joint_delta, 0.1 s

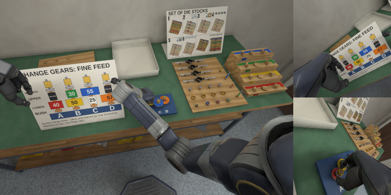R joints -23 27 -8 77 -34 -102 82, 506 -104 60, -1 -1 -100, 51 -86 0, 14, tips 14 27 124, 16 67 126, 7 44 66, -10 41 59, -22 41 53. L joints 76 95 -66 122 80 -83 48, 422 259 348, 0 0 -100, -100 0 0, 14, tips 15 -27 124, 15 -67 126, 7 -44 74, -10 -40 66, -21 -39 59. Torso joints 682. Base. Head -14 54. Camera 104 -16 683, 56 -14 -81, -25 -97 0

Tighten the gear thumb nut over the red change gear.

R523464485551515554405499t500500500i499501500m499500506r500498504l501498504 L500501500501500500501499t500500500i500501500m500501500r500500500l500500499
